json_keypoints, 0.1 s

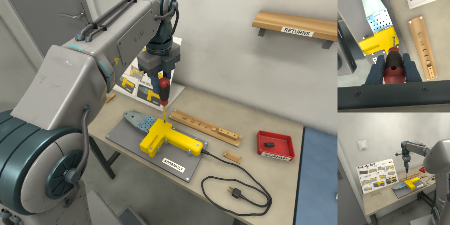R 487 115 216, 0 1 -100, 100 -9 0, 31. Camera 192 -193 567, 49 46 -74, 67 -74 -3
{"arm": {"points": [486.8, 114.1, 336.4, 461.7, 117.7, 216.4, 512.4, 112.9, 216.5]}}

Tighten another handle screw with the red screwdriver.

{"arm": {"points": [488.6, 114.2, 334.8, 471.1, 126.7, 215.0, 504.9, 102.3, 214.7]}}
